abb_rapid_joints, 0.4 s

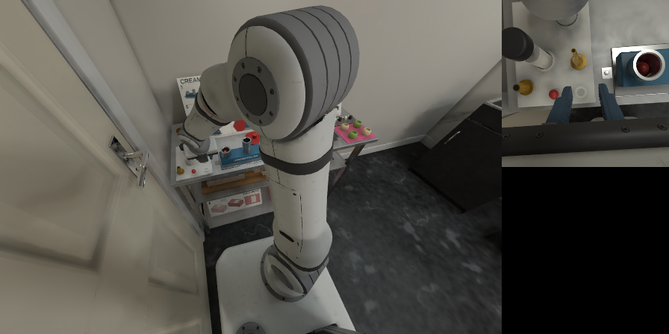R joints -30 11 124 -28 25 -130, 503 202 87, 43 2 -90, 5 -100 0, 36. Torso joints 326. Camera -2 131 593, 62 -15 -77, -24 -97 0
MoveAbsJ [-29.7,10.5,124.4,-28.1,24.7,-129.6], vmax, fine, tool0;
g_MoveTo 35.9;
Set_torso [326.4];

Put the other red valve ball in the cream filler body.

MoveAbsJ [-36.9,12.9,123.5,-29.6,23.6,-126.5], vmax, fine, tool0;
